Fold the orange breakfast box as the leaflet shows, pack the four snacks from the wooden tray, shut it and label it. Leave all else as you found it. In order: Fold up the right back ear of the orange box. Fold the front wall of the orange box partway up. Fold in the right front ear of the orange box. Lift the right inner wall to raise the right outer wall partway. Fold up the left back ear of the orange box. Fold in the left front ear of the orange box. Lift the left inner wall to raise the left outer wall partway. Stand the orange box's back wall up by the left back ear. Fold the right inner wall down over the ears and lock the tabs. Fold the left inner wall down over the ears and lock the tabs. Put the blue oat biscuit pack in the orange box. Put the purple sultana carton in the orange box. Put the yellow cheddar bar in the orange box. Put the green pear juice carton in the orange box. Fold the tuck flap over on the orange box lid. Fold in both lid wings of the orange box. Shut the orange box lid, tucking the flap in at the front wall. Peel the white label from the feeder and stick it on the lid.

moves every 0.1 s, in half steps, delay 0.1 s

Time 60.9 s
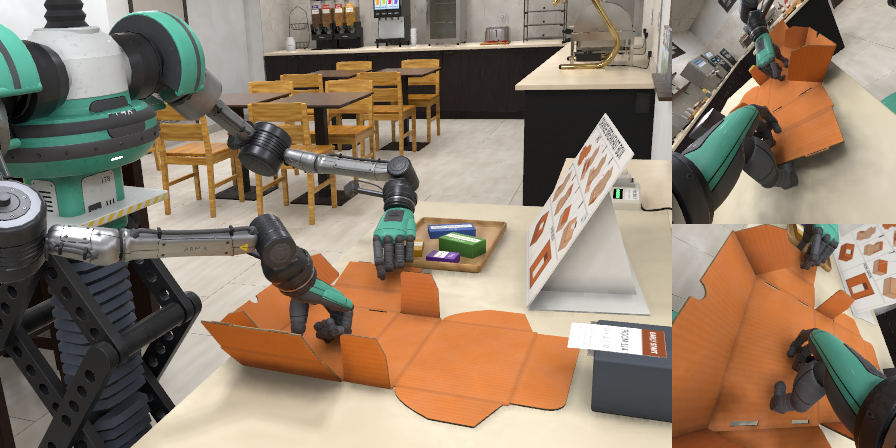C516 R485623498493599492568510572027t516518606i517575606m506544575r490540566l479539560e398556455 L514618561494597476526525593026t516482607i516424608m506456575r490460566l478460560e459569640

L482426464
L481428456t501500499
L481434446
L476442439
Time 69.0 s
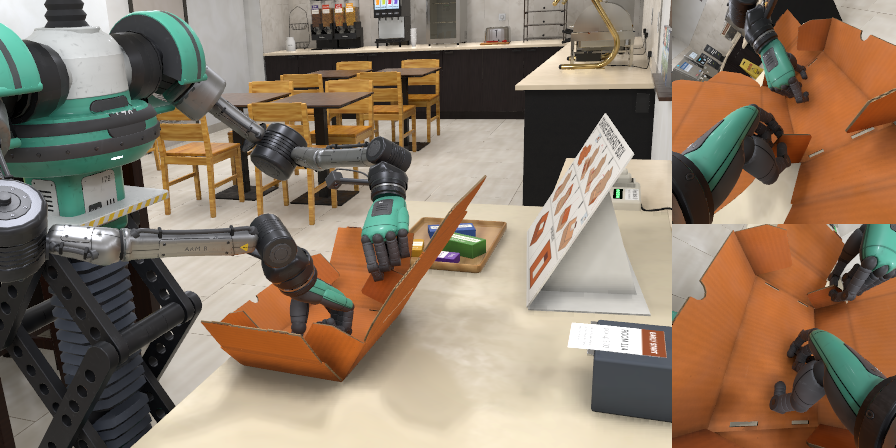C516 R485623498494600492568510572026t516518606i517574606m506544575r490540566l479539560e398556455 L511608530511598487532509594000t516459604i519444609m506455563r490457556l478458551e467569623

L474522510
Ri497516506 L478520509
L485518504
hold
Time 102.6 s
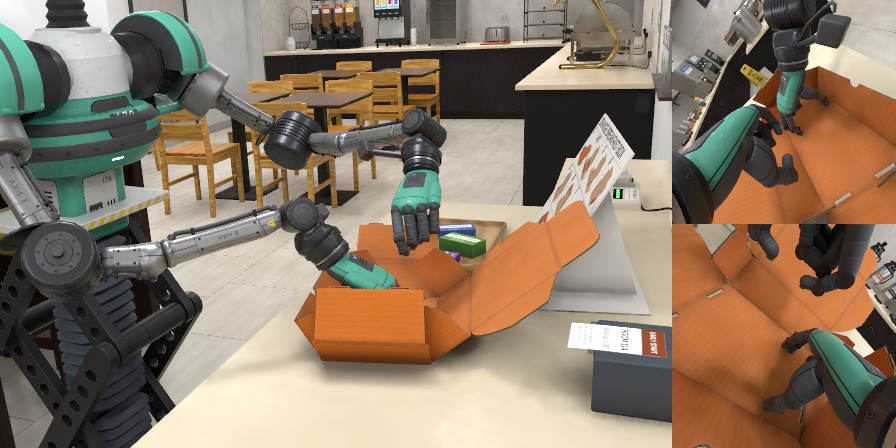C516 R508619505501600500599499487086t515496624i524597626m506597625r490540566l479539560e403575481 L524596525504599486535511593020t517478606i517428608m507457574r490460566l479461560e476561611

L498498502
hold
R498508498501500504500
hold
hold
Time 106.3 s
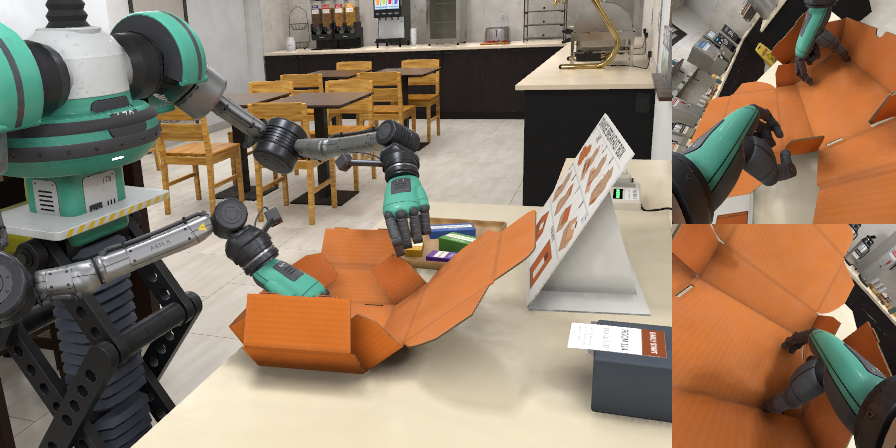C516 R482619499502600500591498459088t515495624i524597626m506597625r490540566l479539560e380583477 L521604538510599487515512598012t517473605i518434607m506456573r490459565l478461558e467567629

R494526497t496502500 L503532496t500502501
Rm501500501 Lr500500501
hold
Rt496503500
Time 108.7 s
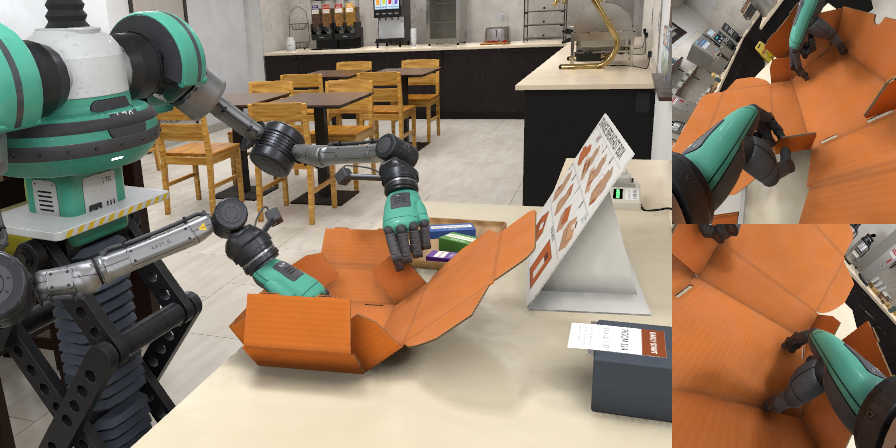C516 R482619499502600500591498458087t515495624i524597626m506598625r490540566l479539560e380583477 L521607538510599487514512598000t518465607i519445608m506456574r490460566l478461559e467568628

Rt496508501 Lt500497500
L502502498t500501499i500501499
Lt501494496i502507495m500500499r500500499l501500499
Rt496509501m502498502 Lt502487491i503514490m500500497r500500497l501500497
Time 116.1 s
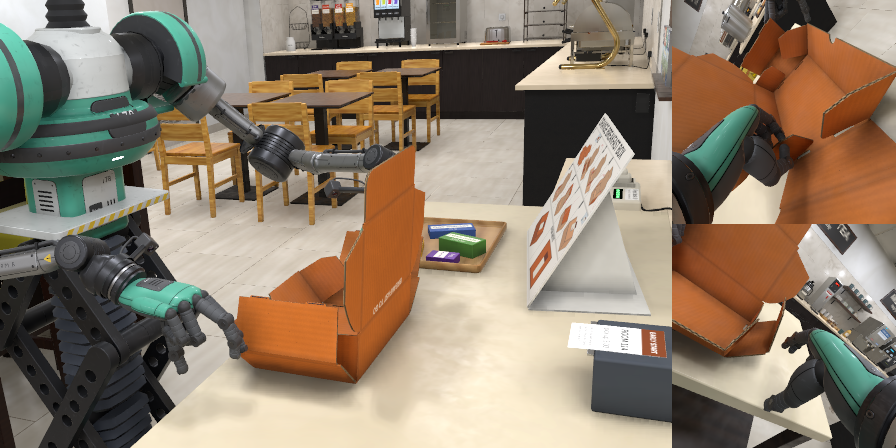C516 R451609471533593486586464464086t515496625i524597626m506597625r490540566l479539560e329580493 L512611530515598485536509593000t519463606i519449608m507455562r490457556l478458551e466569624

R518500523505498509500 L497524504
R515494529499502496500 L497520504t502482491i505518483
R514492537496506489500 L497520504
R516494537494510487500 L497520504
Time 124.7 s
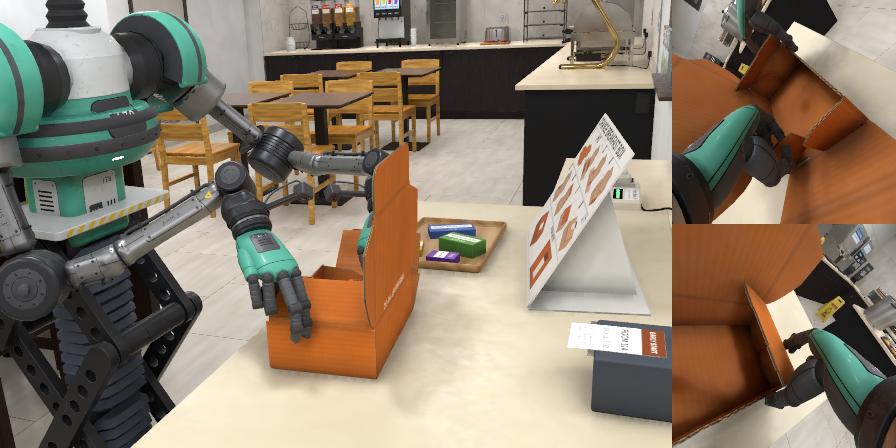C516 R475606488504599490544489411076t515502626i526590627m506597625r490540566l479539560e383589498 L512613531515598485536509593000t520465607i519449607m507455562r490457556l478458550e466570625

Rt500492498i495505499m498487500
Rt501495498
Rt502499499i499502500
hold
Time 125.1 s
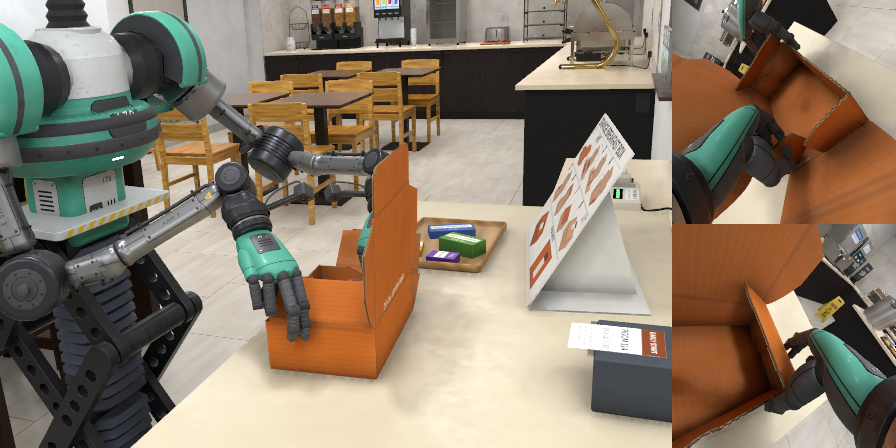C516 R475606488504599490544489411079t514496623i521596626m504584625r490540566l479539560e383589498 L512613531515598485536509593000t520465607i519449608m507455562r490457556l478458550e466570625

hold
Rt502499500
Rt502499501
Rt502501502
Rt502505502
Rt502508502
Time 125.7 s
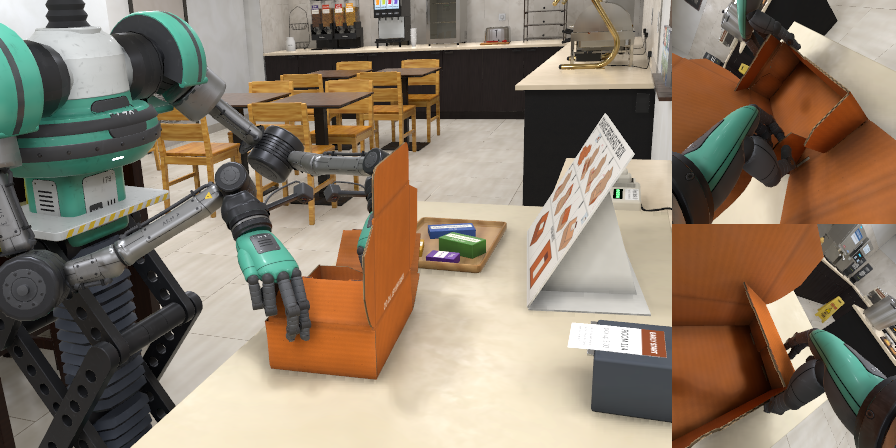C516 R475606488505599490544489411081t514494624i521596626m504584625r490540566l479539560e383589498 L512613531515598485536509593000t520465607i519449607m507455562r490457556l478458550e466570625

Rt503511501
Rt503509500
R502502498t503504499
R502498502498500498500t503504499
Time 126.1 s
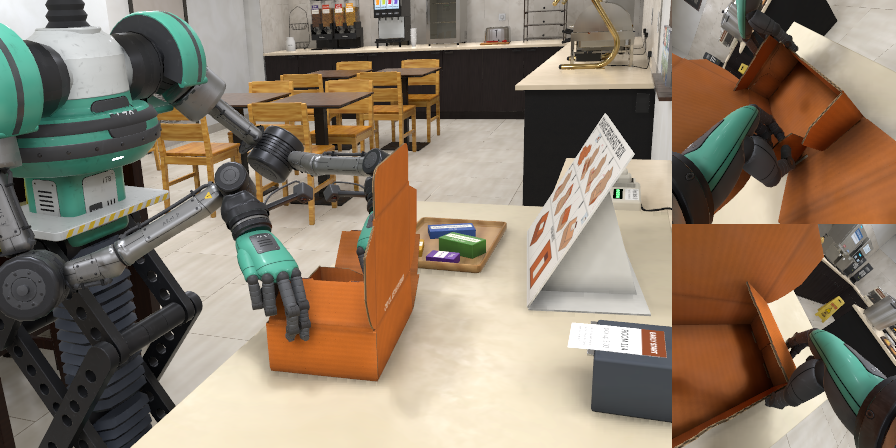C516 R475606488505599490544489411072t515503625i521596626m504584625r490540566l479539560e383589498 L512613531515598485536509593000t520465607i519449607m507455562r490457556l478458550e466570625

R503492509489500494500t503501499
R503486517481500491500t502496500
R503482521474500487500t502489500
R504482527474500487500t501483498i501499500
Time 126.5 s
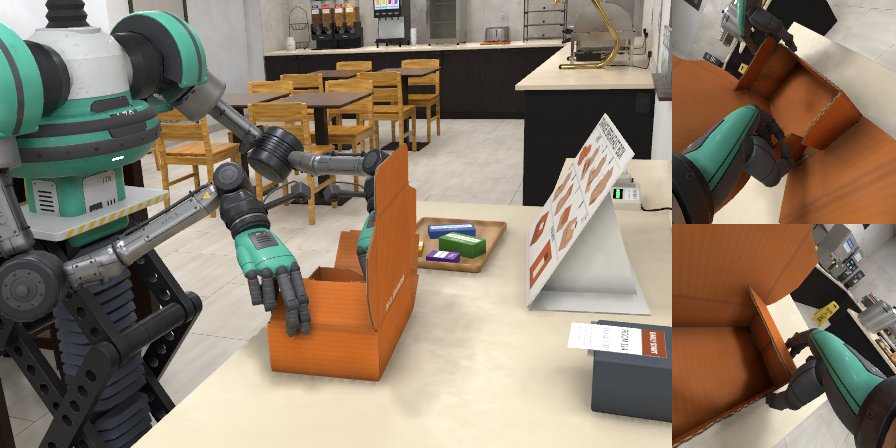C516 R476604489509598482543479412075t515501624i520598625m504584625r490540566l479539560e382589498 L512613531515598485536509593000t520465607i519449607m507455562r490457556l478458550e466570625

R505486529479500490500t500483496i502496500
R509492530487498494500t500491498i503494501
R513498531496498497500t500503501i505490502m501497500
R513502529504496501500t502514503i506486502m501495500
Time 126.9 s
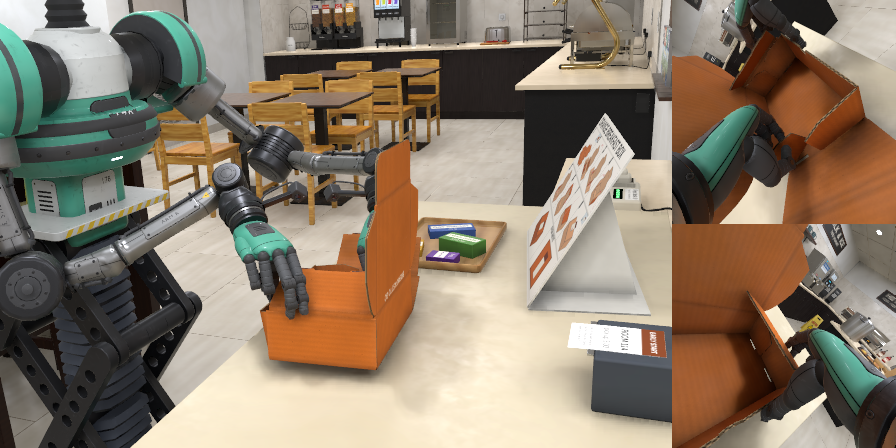C516 R476601493515594469540465415096t514482621i519601624m503587625r490540566l479539560e383589500 L512613531515598485536509593000t520465607i519449607m507455562r490457556l478458550e466570625

Rt502512503i506484503m502491500
hold
R511504516
hold
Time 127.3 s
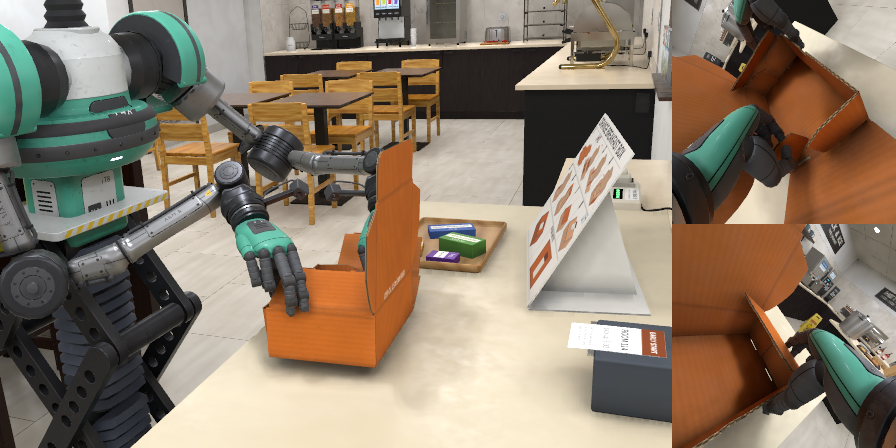C516 R476601494514594470539467414086t515492623i519600625m503586626r490540566l479539560e384589501 L512612531515598485536509593000t520465607i519449607m507455562r490457556l478458550e466570625

hold
R511504510500492502500
R510504504498492502500
R509504497496492499500e497498483
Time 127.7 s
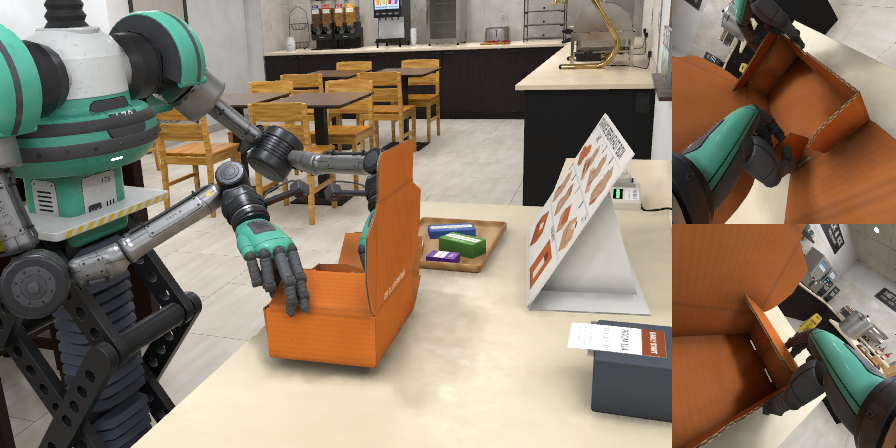C516 R476602494514594470539466414085t515492623i520599625m503585626r490540566l479539560e384589500 L512612531515598485536509593000t520465607i519449607m507455562r490457556l478458550e466570625

R507502495494492497500
R505502495492494497500i501499500m500501499
R503504496489494496500i500501499m500505499
R500506498485496493500i500503498m500507498
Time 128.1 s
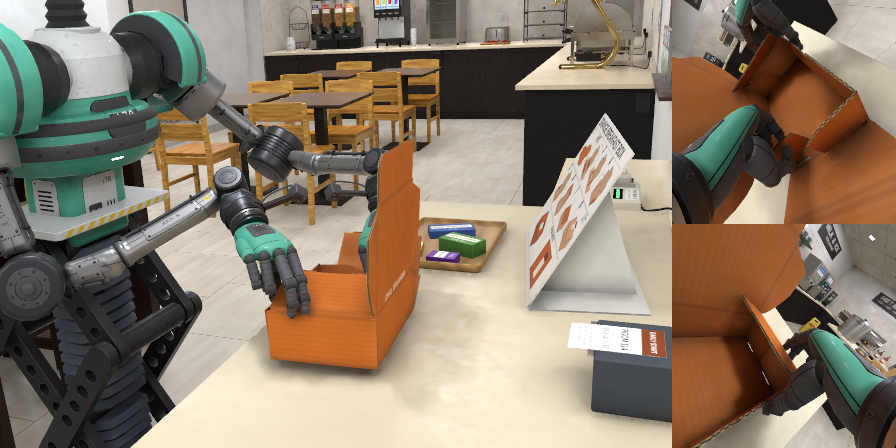C516 R477602492517593466540462416082t514492623i521595626m504583625r490540566l479539560e382589498 L512613531515598485536509593000t520465607i519449607m507455562r490457556l478458550e466570625

R497506495483498493500t502504500i500502499m500503499
R497508493483500491500t503507500i500501500m500499500
R497506493485500493500t503508500i500499501m500497501
hold
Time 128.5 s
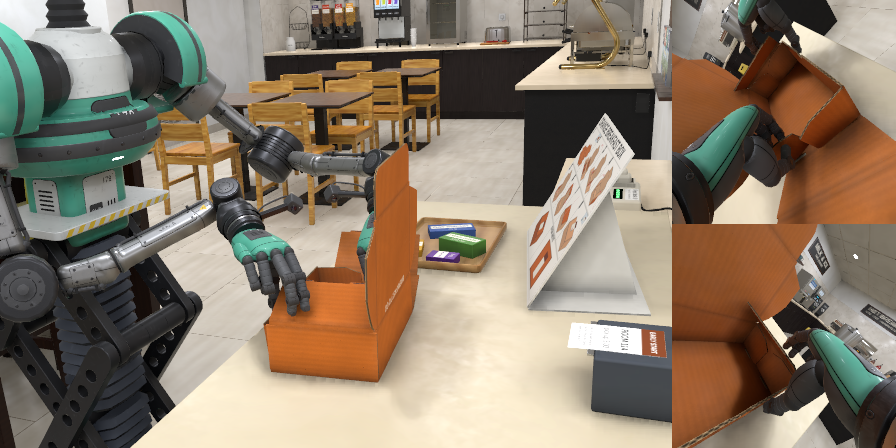C516 R476603491522587456539451422080t516497623i521597625m504586624r490540566l479539560e380589496 L512613531515598485536509593000t520464606i519450607m507455562r490457556l478458550e466570625

hold
R502502498
L502500498500500500500
hold
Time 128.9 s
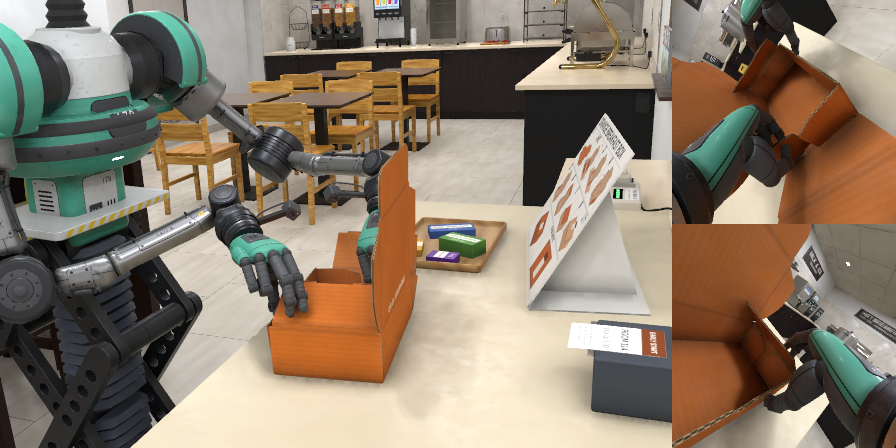C516 R476603491523586454538449423075t517500623i521596625m504585625r490540566l479539560e380589496 L512613531515598485536509593000t520464606i519450607m507455562r490457556l478458550e466570625

Rm500499500
Rm500498500
Rm500497500
hold
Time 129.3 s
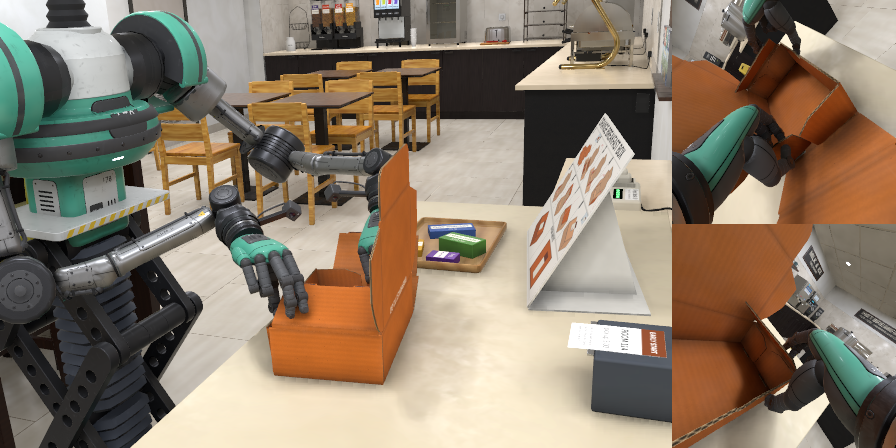C516 R476603491522586454538449423075t516501623i521596625m504585625r490540566l479539560e380589496 L512613530515598485536509593000t519464607i519450607m507455562r490457556l478458550e466570625

Rm501496500 L496508499
L496512499
R502500500504500501500 L496514501
R506500501508498503500 L498516502
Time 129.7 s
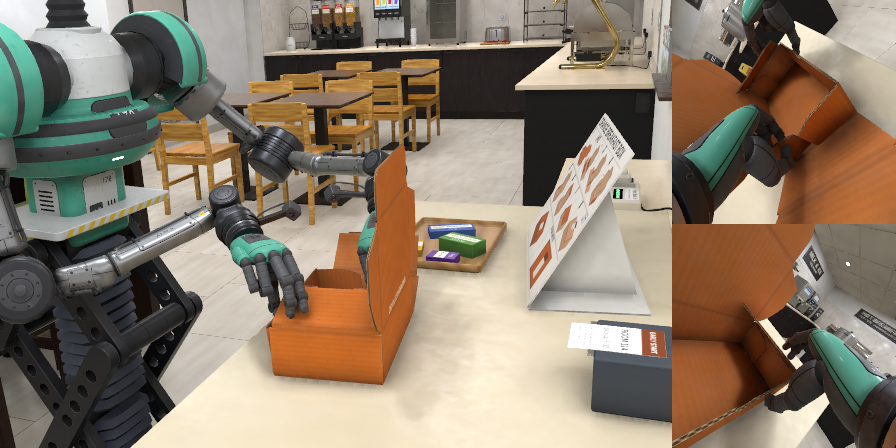C516 R476603491522586454539449423074t516501623i521596625m504584625r490540566l479539560e380589496 L512613530515598485536509593000t519464606i519450607m507455562r490457556l478458550e466570625

R510502502510496504500m500498500
R512504502511496504500
R514506502513496506500 L496516499
R514506502517498509500
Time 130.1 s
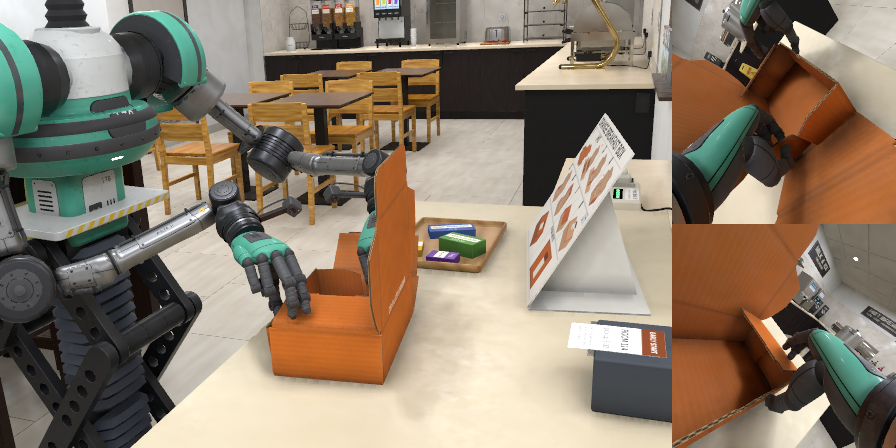C516 R477603491521589460541455421074t515501623i521596625m504584625r490540566l479539560e380589496 L512613531515598485536509593000t519464606i519450607m507455562r490457556l478458550e466570625

R514506502519498509500m500501500
R512508502521498510500
R512512502520496512500m501500501
R512512502520496512500m501499501
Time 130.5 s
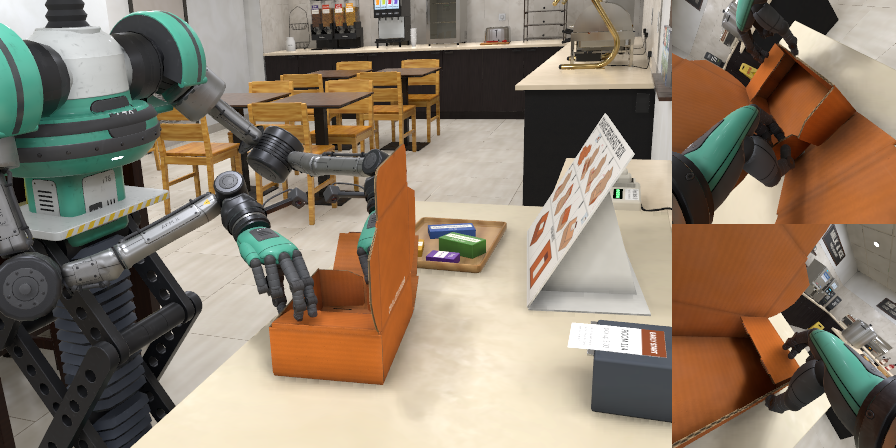C516 R478603492516594470545466417075t515501623i521596625m503586625r490540566l479539560e383589498 L512613531515598484536509593000t519464606i519450607m507455562r490457556l478458550e466570625

R512514502520496512500m502497502
R510514500521496510500m501496502
R508514499521496510500
R508512499518496511500
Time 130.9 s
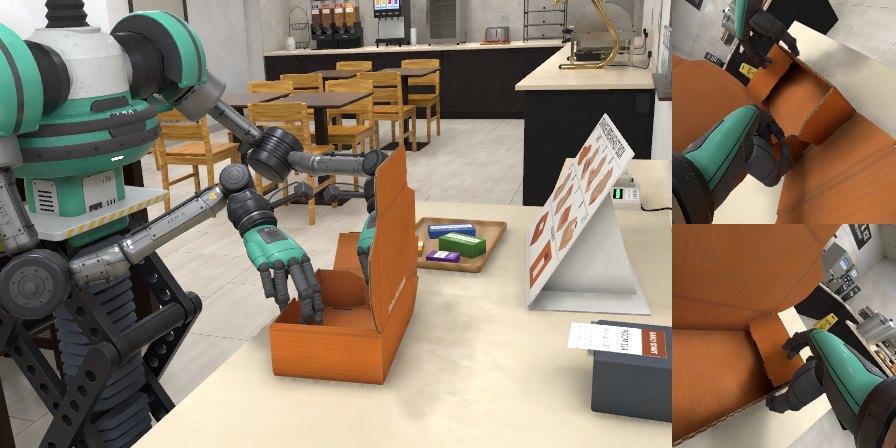C516 R480605493510598483549480415073t514501623i521596625m505581626r490540566l479539560e385589499 L512613530515598484536509593000t519464606i519450607m507455562r490457556l478458550e466570625

R506510499516496511500
R506510499515496509500
hold
Rm497509498
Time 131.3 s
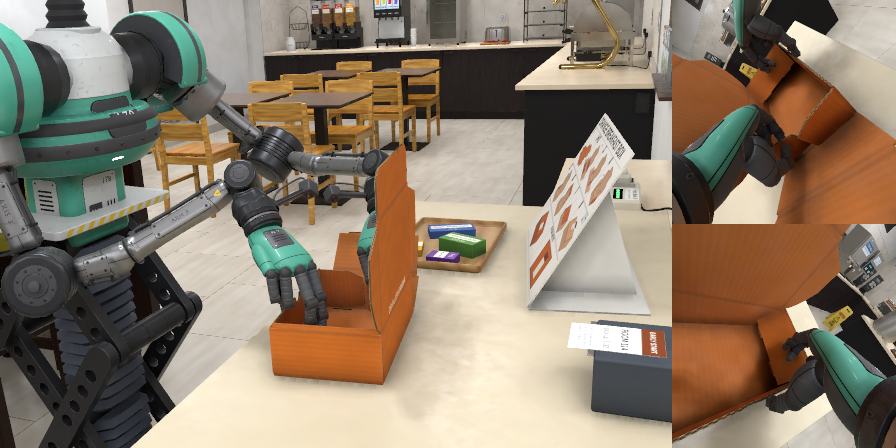C516 R481607494504600493553492415072t514501623i521596625m505579626r490540566l479539560e387588500 L512613530515598484536509593000t519464606i519450607m507455562r490457556l478458550e466570625

R502504498502500500500m496508498
Rm495509498
Rm495511499
Rm497512501
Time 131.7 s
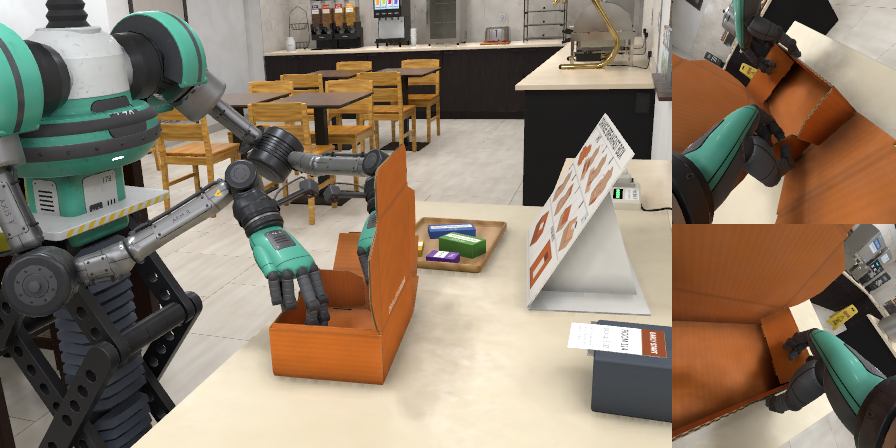C516 R481607495504600494553493416074t514501623i521596625m502584623r490540566l479539560e386588500 L512613531515598484536509593000t519464606i519450607m507455562r490457556l478458550e465570625

Rm501508502
L498516502
hold
R501504494502492502500e494500485
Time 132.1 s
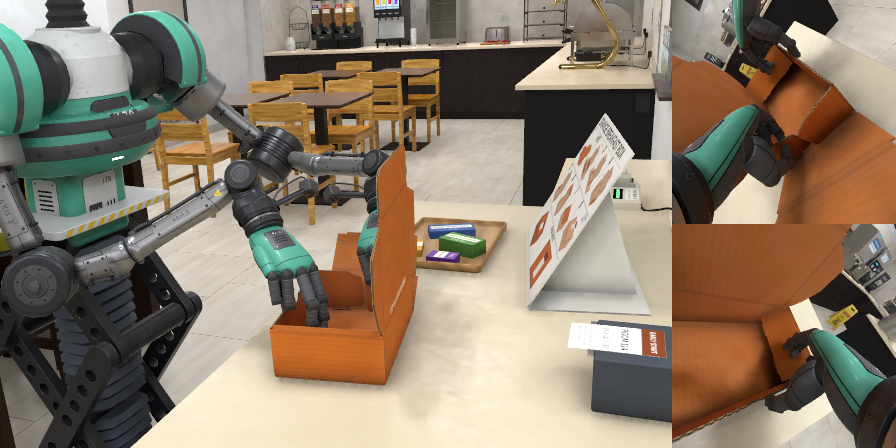C516 R481607494504600494553492416077t515501623i521596625m502589624r490540566l479539560e386588500 L512613530515598484536509593000t519464606i519450607m507455562r490457556l478458550e465570625

R499506492502474502500e482496452
R496506487502456502500e468492428
R493506483502444502500e454494435
R491508482502440502500m502491501e450494447
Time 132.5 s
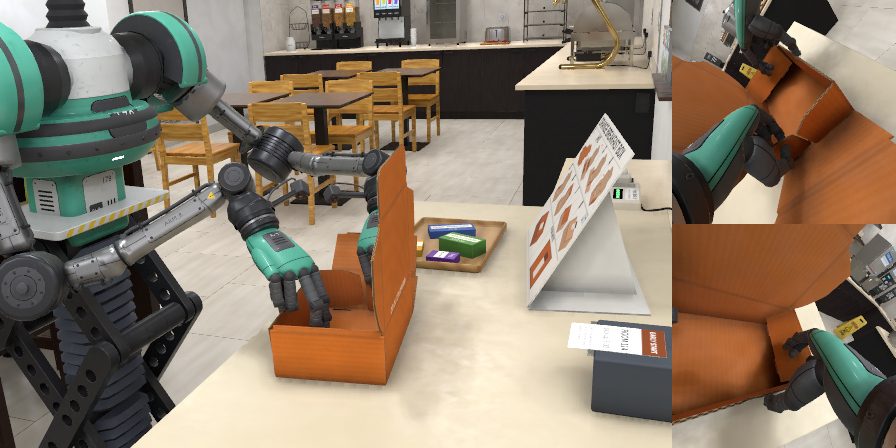C516 R480607493504600495569493428076t517501623i521596625m503589625r490540566l479539560e381587489 L512613531515598484536509593000t519464606i519450607m507455562r490457556l478458550e465570625

R491508482502438500500m503490502
R492506487502448500500m503491502
R495504491502470500500m501494501 Lt502480488
Rm498500500
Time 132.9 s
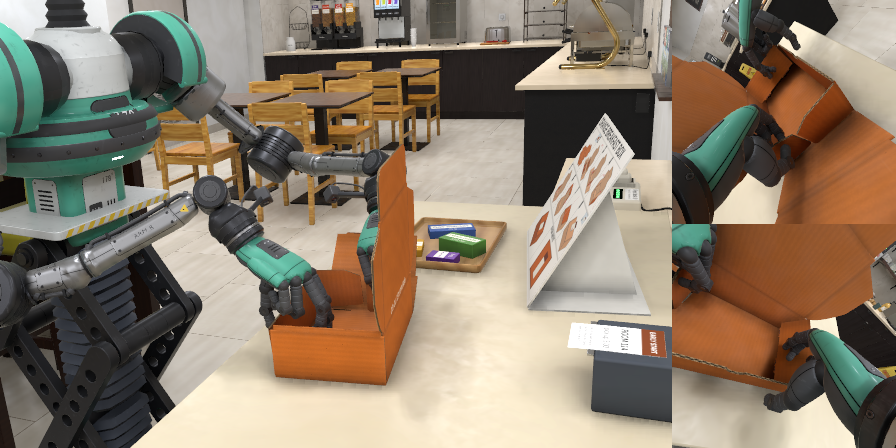C516 R478608491505600498591494459072t517501623i521596625m506579626r490540566l479539560e374585481 L512613530515598484536509593000t519464606i519450607m507455562r490457556l478458550e465570625

Rm495506498
R502500500500500500500m494507497 L502500500500500500500
Rm494507497
Rm496510498
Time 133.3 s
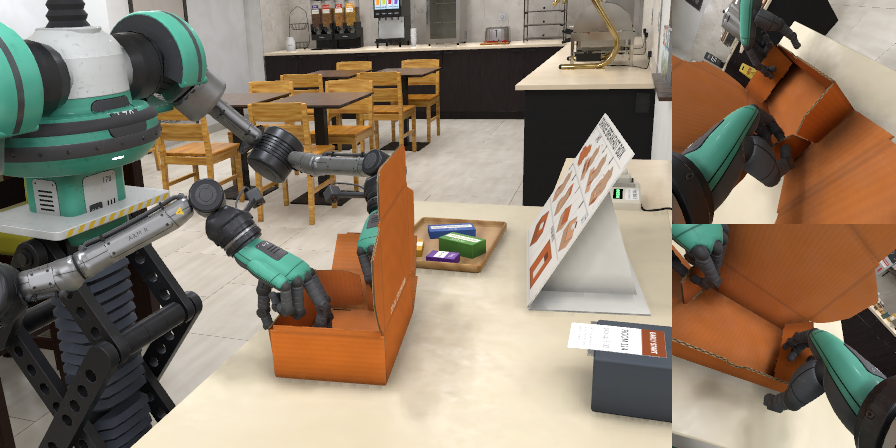C516 R478608491505600498592494461073t518501623i521596625m502582624r490540566l479539560e374585481 L512613531515598485536509593000t519464606i519450607m507455562r490457556l478458550e466570625

Rm500510501
Rm505505502
Rm506496503
Rm506493503 L500504500
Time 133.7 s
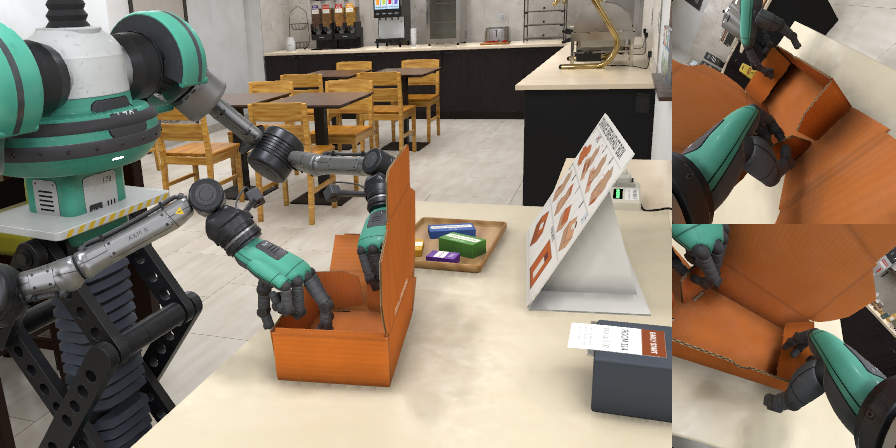C516 R478608491506600498592494461077t518501623i521596625m503591624r490540566l479539560e374585481 L512613530515598484536509593000t519464607i519450608m507455562r490457556l478458550e466570625

Rm505493503
Rm501491502
Rm497491500
R497502495500486502500m494494498 L500506500
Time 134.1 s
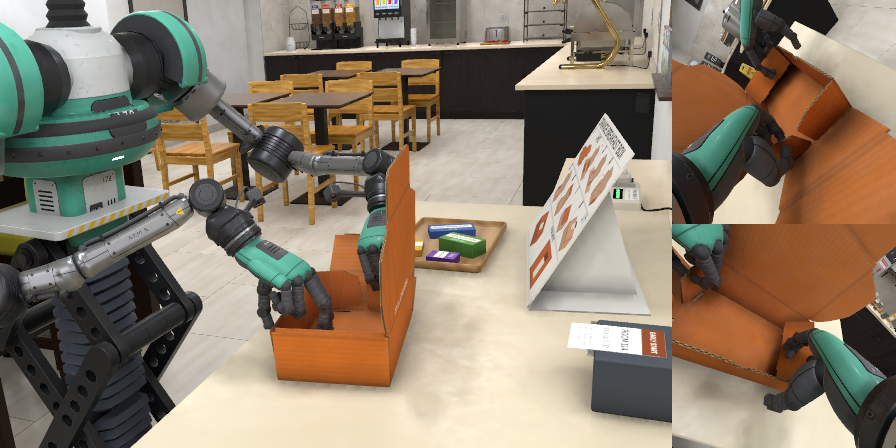C516 R478608491506600498592494461073t517501623i522596626m508581628r490540566l479539560e374585481 L512613530515598484536509593000t519464607i519450607m507455562r490457556l478458550e466570625

R494504489500468502500m494503497 L500510500
R491504480500452502500m494507497 L500512500
R492504476502444502500m495507497 L500514500
R492504476502440502500m498510499
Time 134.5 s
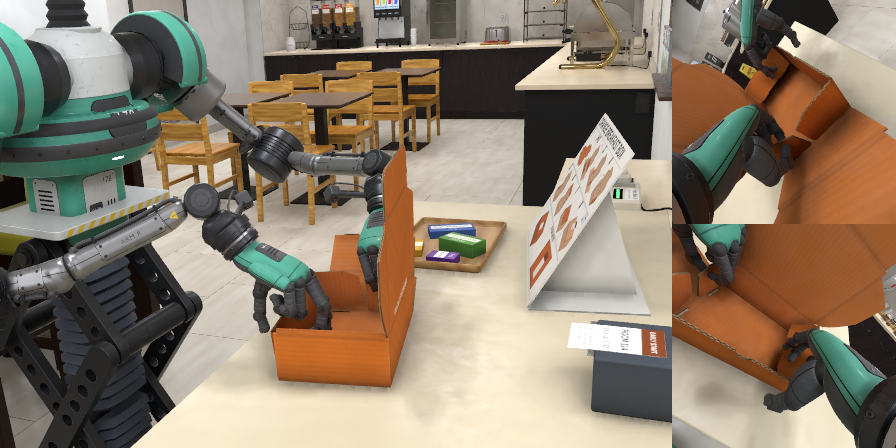C516 R477608489505600499598495483073t518501623i521596625m501582624r490540566l479539560e370581472 L512613530515598484536510593000t519464606i519450607m507455562r490457556l478458550e465570624

R494502475500440502500m503511501 L502514502
R496504477500438500500m506507502
R500504476502438500500m506498503
R502504476502438500500m506493503
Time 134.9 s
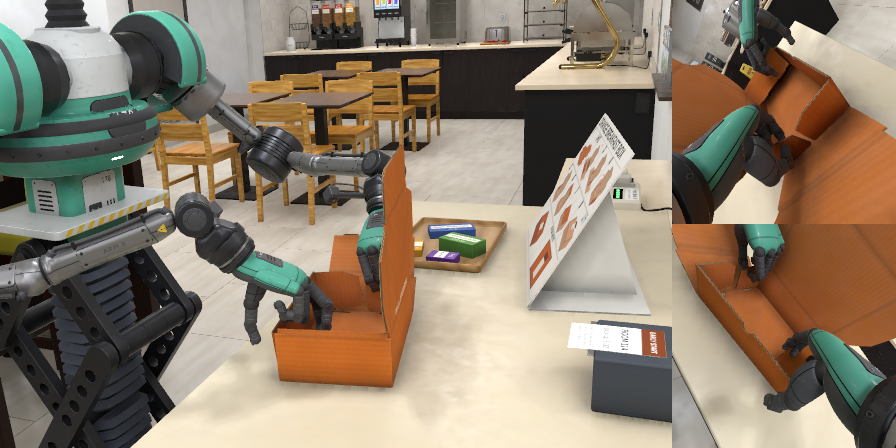C516 R475609485504600501597496525078t518501623i521596625m505592624r490540566l479539560e370574462 L512613530515597484536510593000t519464606i519450607m507455562r490457556l478458550e465570624

R504502476502438498500m503492503
R508504477502438498500m500492501
R511504473503438496500
R516506474505438497500m499494500
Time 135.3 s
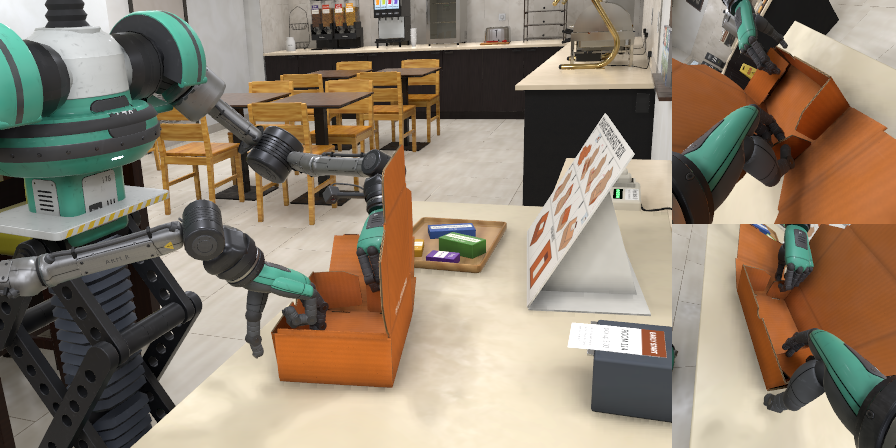C516 R476609480504600504578495562075t517501623i522595626m508587627r490540566l479539560e376570458 L512613530516597484536510593000t519464606i519450607m507455562r490457556l478458550e465570624

R523506473505440497500
R531504475505442497500
R535506475505446497500
R538506478504454499500
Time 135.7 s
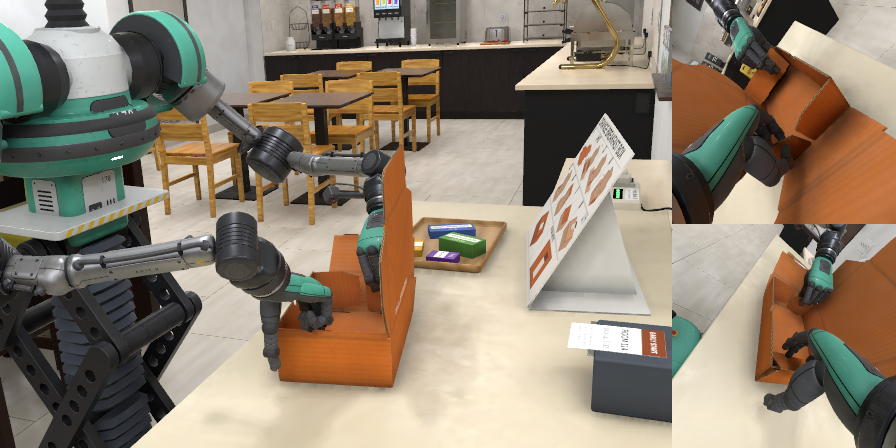C516 R480609476505599509547490588074t517501623i522595626m508585628r490540566l479539560e391566460 L512613530516597484536509593000t519464606i519450607m507455562r490457556l478458550e465570624

R536506480504462501500m500497500
R525504486502474500500 Lt503481488i504517487
hold
R505504497
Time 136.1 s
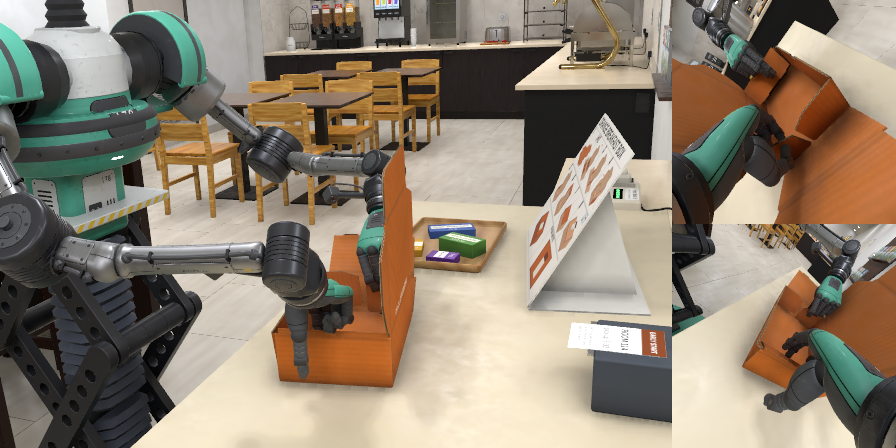C516 R486609473503599513525487596075t517501623i522595626m508586628r490540566l479539560e402561462 L512613530516597484536510593000t519464606i519450607m507455562r490457556l478458550e465570624

hold
Rm499496500
Rt500512501i499491500m497500499
Rt502527501i500484501m496502498
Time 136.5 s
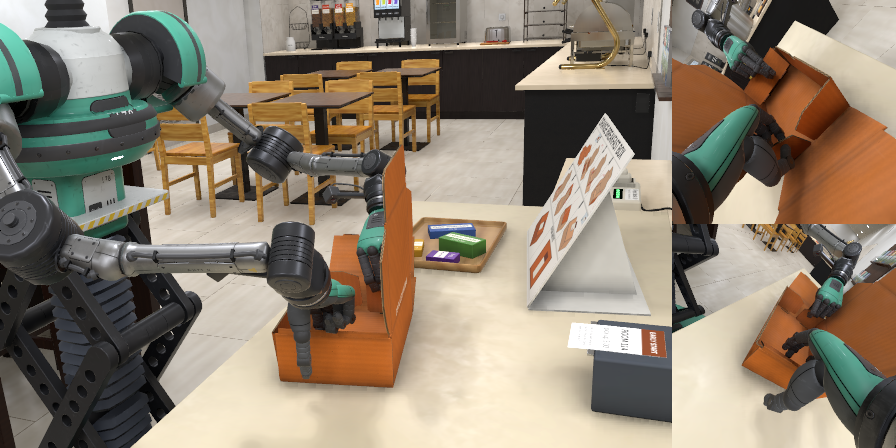C516 R486609473504599513525487596071t518504624i521593626m507586628r490540566l479539560e403561462 L512613530516597484536509593000t519464606i519450607m507455562r490457556l478458550e465570624

Rt501524502i502489502m497497498
Rt501521500i502484499m498487499
Rt501517499i503484499m498490501
Rt501511499i502487499m499485496
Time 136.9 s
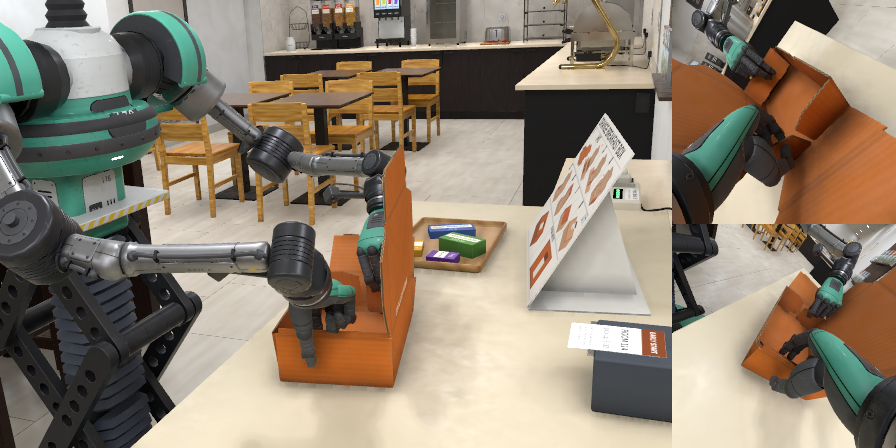C516 R486609473504599513525487596031t519533625i524578626m504579627r490540566l479539560e403561463 L512613530516597484536510593000t519464606i519450607m507455562r490457556l478458550e465570624

Ri501493500m499485496r500500501
Rt500505499i500496500m500485495
Rt500510498i500498500m501486495
Rt499513496i500497500m501486495
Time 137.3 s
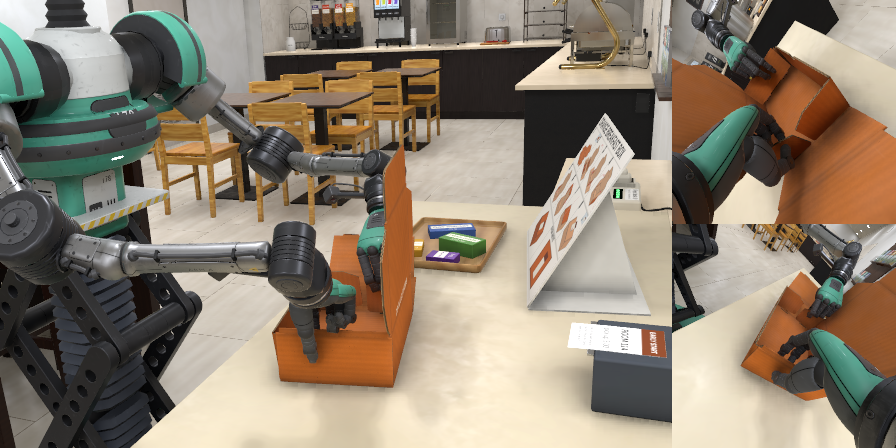C516 R486609473504599513525487596021t519537625i525574627m502572624r490540567l479539560e403561463 L512613530516597484536510593000t519464606i519450607m507455562r490457556l478458550e465570624

Rt499515494i501495499r500499501
Rt497513495i501494499m501486495
Rt497513494i500494499
hold
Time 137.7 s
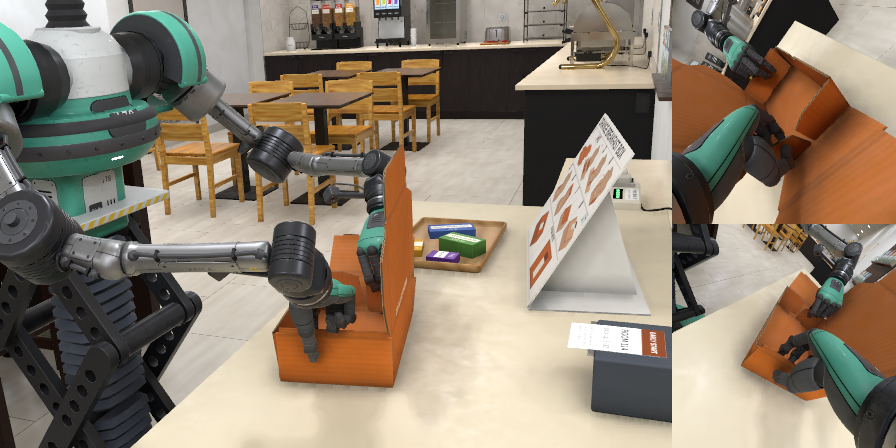C516 R486609473504599512524487596018t518538624i527572626m502571624r490540567l479539560e403561463 L512613530516597484536510593000t519464606i519450607m507455562r490457556l478458550e465570624

hold
R501504496t497498500i497495499m503497499r500500499
R503504496502500502500t499512495i496488497m504496499r500500498l500500499
R505504497502498500500t501525489i496482495m503489497r500500497l501500497
R507504497504498501500t503535482i497477493m501484495r500500497
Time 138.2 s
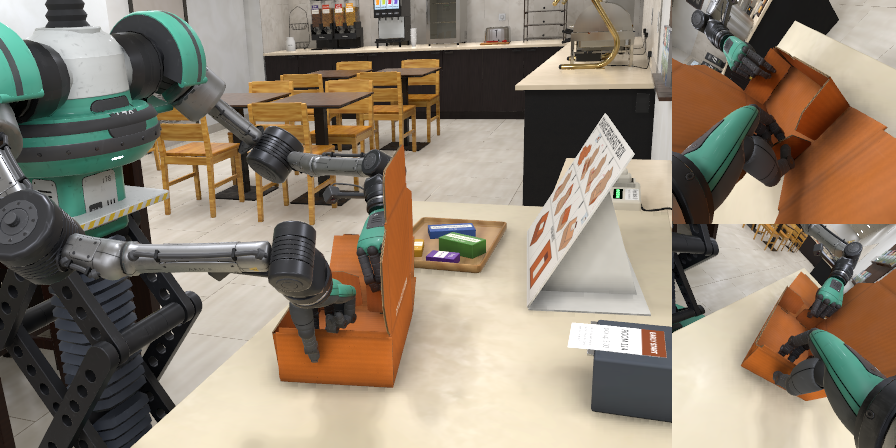C516 R486609473503599513524486596018t517538624i524570626m505571624r490540565l479539559e404561463 L512613530516597484536510593000t519464606i519450607m507455562r490457556l478458550e465570624

R506502499504498501500r500500497l501500497
R508500501504498501500r500500497
R508500503504498499500i496480493r500500497l500500498
R508500503t504532482m499486494r500500497l500500498
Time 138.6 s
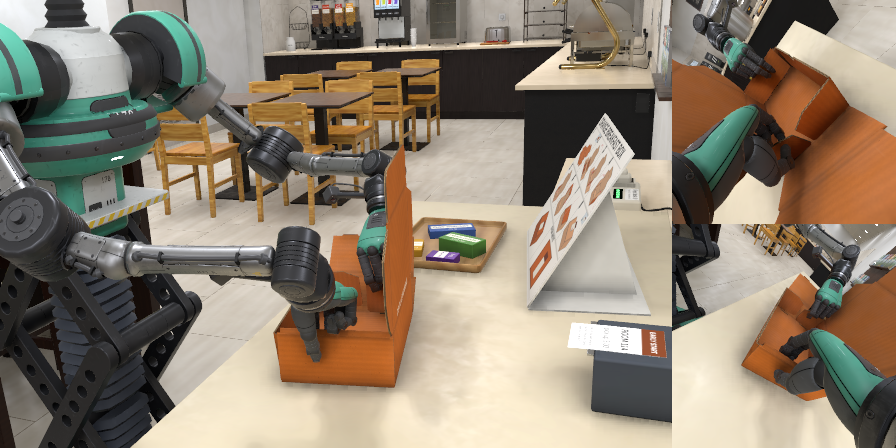C516 R487610473503599515523484596013t517540623i525568626m506568624r491540561l479539556e405560464 L512613530516598484536509593000t519464606i519450607m507455562r490457556l478458550e465570624

hold
Rr500501497l500501498
R505500505502500500500
hold
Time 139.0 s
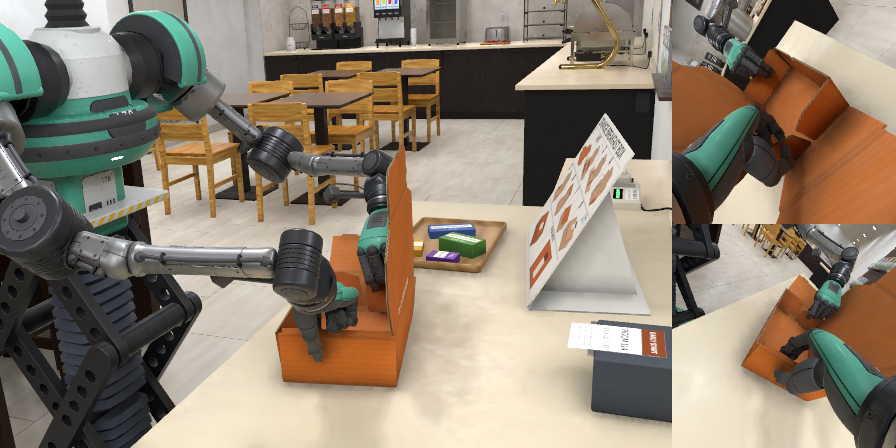C516 R487610473503599516522483596013t517540623i524568626m505569624r491541558l479540553e406560464 L512613530516598484536509593000t519464606i519450607m507455562r490457556l478458550e465570624

Rt504531483r499501499l500501499
Lt504481489
hold
Ri498481494r500501499l500501499
hold
hold
hold
hold
hold
hold
hold
hold
Rt505531483i497482495r500501499
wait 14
Rt506531483i497483494m499485493
hold
hold
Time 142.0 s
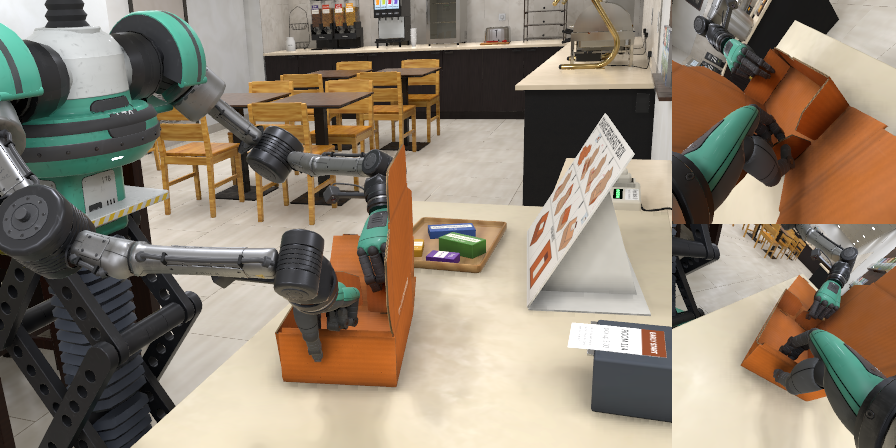C516 R487610473503599517522483596013t519540623i526568626m505568624r490543556l478542551e406560464 L512613530516598484535509593000t520464606i519450607m507455562r490457556l478458550e465570624

Rm500486494
hold
hold
hold
R502500500500500500500
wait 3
R502500500500500500500
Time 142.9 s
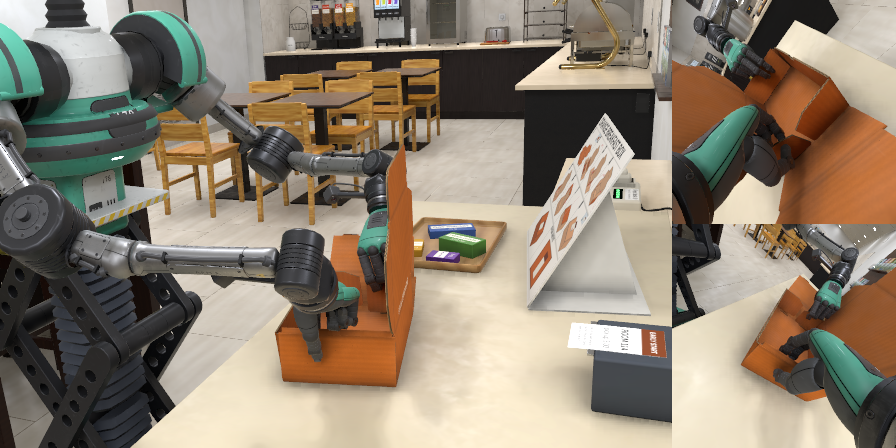C516 R487610473504599516521483596013t519541623i526568626m505568624r490543556l478542551e406560464 L512613530516598484536509593000t520464606i519450607m507455562r490457556l478458550e465570624

hold
Ri497484495
hold
Rt504522490i498488497m499490496
R504500503t501507498i499497499m500497499
R503500505502502500500t500499500i500501500m500501500
Rt500499500i500501500
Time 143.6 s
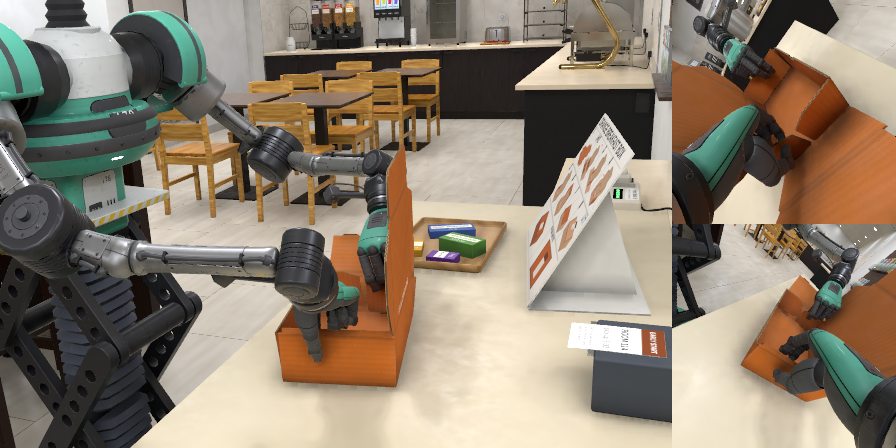C516 R488609473504599516522483596017t519538624i526570626m505569624r490543556l478542551e406560464 L512613530516597484536509593000t520464606i519450607m507455562r490457556l478458550e465570624

Rt500500499i500502500m500502500
Rt500500499i500502500m500502500
Rt499495499i499504499m500505500r500499502l500499501
Rt498489500i498502499m501506501r500498504l500499504
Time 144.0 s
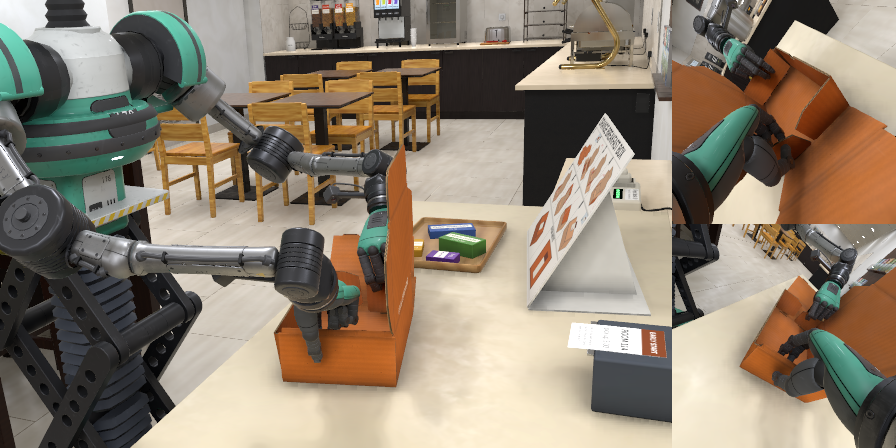C516 R488609474504598517522483596024t519535623i526573626m505573624r490543556l478541551e406560464 L512613530516597484536509593000t520464606i519450607m507455562r490457556l478458550e465570624

Rt497488500i497501499m501506501r500497504l500499503
Rt497493501i498499500m501503501r500499505l501499505
Ri498497500m501499500l500500503
Rm500496500r500500502l500500503
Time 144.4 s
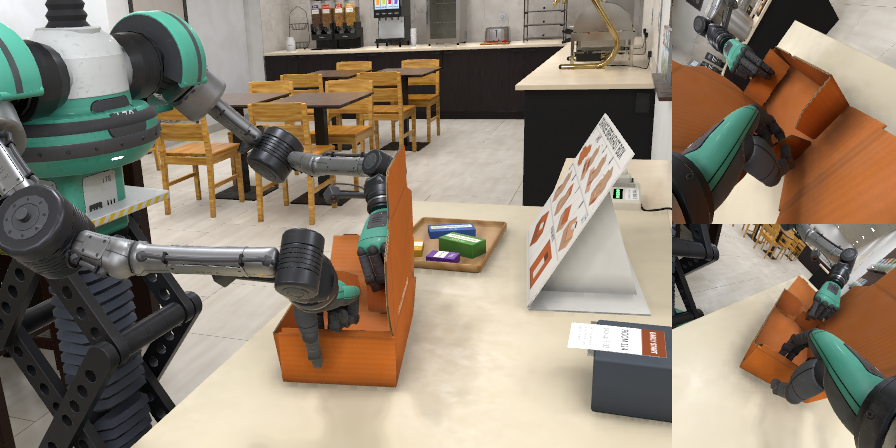C516 R488609474504598517522483596038t515524624i524575625m506578625r490540562l478540556e406560464 L512613530516597484536509593000t520464606i519450607m507455562r490457556l478458550e465570624

Ri499496500m500495500r500500502
Rm500496500r500500502
Ri500496500m500496500r500500502l501500501
Rr500500502
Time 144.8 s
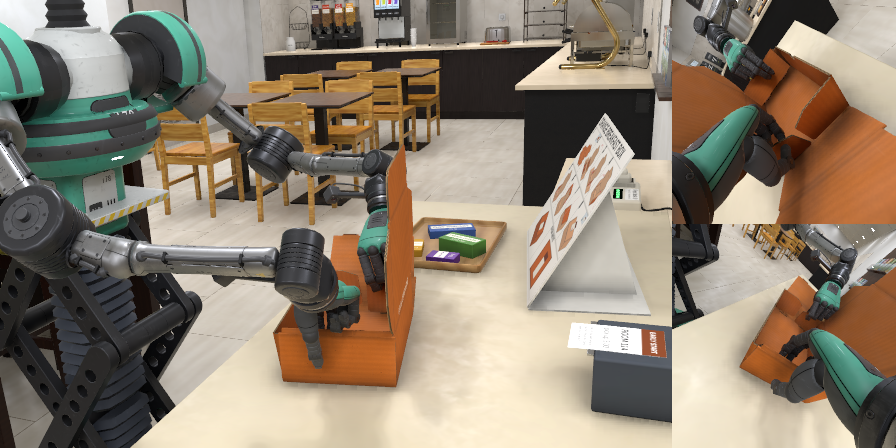C516 R488609474504598517522483596035t515524624i523573626m506574626r490540564l478540558e406560464 L512613530516597484536509593000t520464606i519450607m507455562r490457556l478458550e465570624

Ri500496500
Rm500497499l500499501
R502502498r500500501
Ri500497499m500497499 Lt505481489i504516486
R502500498498500502500
R502500498496500501500r499500501
